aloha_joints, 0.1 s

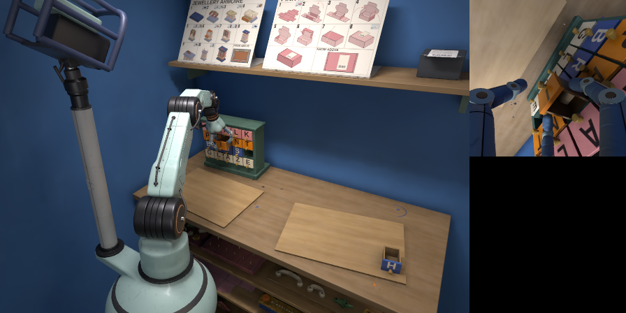R joints -27 47 56 -11 58 29, 646 290 208, 27 1 -96, 96 3 27, 71, tips 0 -43 146, 38 21 147, -38 22 146. Torso joints 307. Base. Camera -457 -600 871, 71 52 -47, 56 -82 -6
[-0.464, 0.813, 0.980, -0.187, 1.018, 0.506, 0.50, 0.000, -0.043, 0.146, 0.038, 0.021, 0.147, -0.038, 0.022, 0.146, 0.307, 0.000, 0.000, 0.000]

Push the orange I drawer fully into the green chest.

[-0.476, 0.754, 1.096, -0.198, 0.966, 0.531, 0.49, 0.000, -0.043, 0.146, 0.038, 0.021, 0.147, -0.038, 0.022, 0.146, 0.307, 0.000, 0.000, 0.000]
